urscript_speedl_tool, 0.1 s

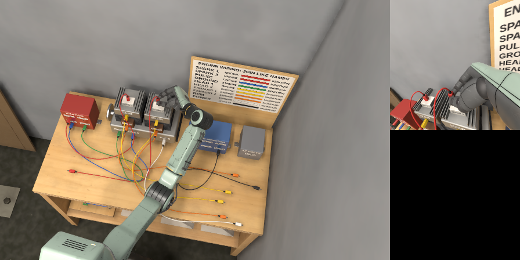R -64 1441 843, -78 61 13, 16 -1 99, 0, tips 19 44 148, 21 70 150, 8 54 75, -14 52 67. Base. Camera 1746, 5 90 44, 100 -6 0

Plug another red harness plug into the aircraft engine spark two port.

speedl(in_tool([-0.040, 0.002, 0.032, 0.00, 0.00, 0.00]), a=5)
rq_move(255)
set_thumb([0.000, 0.000, 0.000])
set_index([0.000, 0.000, 0.000])
set_middle([0.000, 0.000, 0.000])
set_ring([0.000, 0.000, 0.000])
set_base([0.000, 0.000, 0.00])
